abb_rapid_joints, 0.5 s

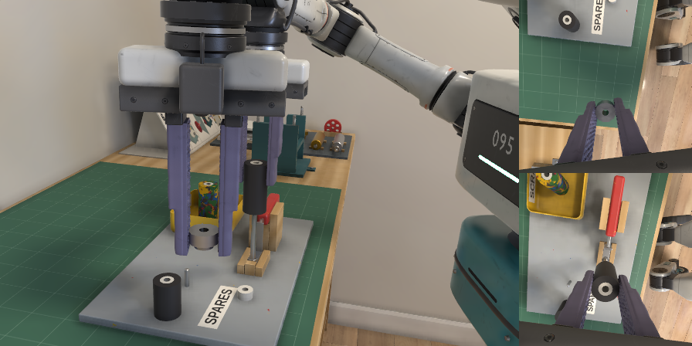R joints 117 30 -93 94 -66 99 -11, 437 -120 170, 0 0 -100, -97 23 0, 35. L joints 130 27 -112 80 -55 94 139, 487 155 198, 0 0 -100, -100 -2 0, 26. Torso joints 221. Camera 450 551 393, -3 -95 -31, -100 1 4
T_ROB_R: MoveAbsJ [117.1,30.2,-92.5,94.0,-65.6,99.3,-11.5], vmax, fine, tool0;
T_ROB_R: g_MoveTo 35.0;
T_ROB_L: MoveAbsJ [129.9,26.8,-112.2,80.1,-55.4,94.4,138.8], vmax, fine, tool0;
T_ROB_L: g_MoveTo 26.2;
Set_torso [221.1];

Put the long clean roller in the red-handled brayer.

T_ROB_R: MoveAbsJ [112.2,32.1,-96.7,100.2,-70.6,91.8,-9.4], vmax, fine, tool0;
T_ROB_R: g_MoveTo 25.0;
T_ROB_L: MoveAbsJ [129.9,26.8,-112.1,80.0,-55.4,94.5,138.8], vmax, fine, tool0;
T_ROB_L: g_MoveTo 16.2;
